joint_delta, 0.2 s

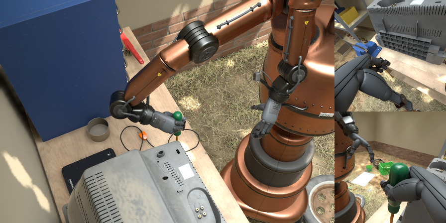R joints 39 78 -25 37 -139 -109 78, 385 -392 332, -57 44 -70, 47 87 16, 0, tips 29 45 97, 18 41 100, 6 41 103, -9 36 46. L joints -82 78 -27 124 12 -23 86, 289 -170 310, -7 -45 -89, -94 -27 21, 81, tips 13 10 103, 18 -89 104, 3 -89 105, -11 -90 102. Torso joints 525. Camera 1044 -200 1384, -53 -20 -82, -33 94 -1

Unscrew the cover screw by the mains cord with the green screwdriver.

R495495496515496496502500t492523484i499493497m498485490r500500501 L499499500501500500500500
